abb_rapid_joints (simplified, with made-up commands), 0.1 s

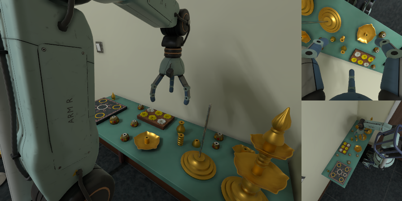R joints -2 -9 103 0 75 -83, 358 10 269, 0 0 -100, 8 100 0, 125, tips 0 -71 147, 61 35 147, -61 35 147. Torso joints 153. Base. Camera -81 -229 489, 72 55 -44, 61 -80 0
MoveAbsJ [-1.8,-9.2,102.6,-0.4,75.3,-83.4], v10, fine, tool0;
g_MoveTo 124.6;
Set_thumb [0.0,-70.6,146.9];
Set_index [60.8,34.9,147.1];
Set_middle [-60.8,34.9,147.1];
Set_torso [152.8];
Set_base [0.0,0.0,0.0];

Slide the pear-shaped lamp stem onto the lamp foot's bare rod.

MoveAbsJ [-1.7,-7.1,102.3,-0.3,73.6,-77.8], v100, fine, tool0;
g_MoveTo 108.6;
Set_thumb [0.0,-64.6,146.3];
Set_index [51.4,30.0,146.5];
Set_middle [-51.4,30.0,146.5];
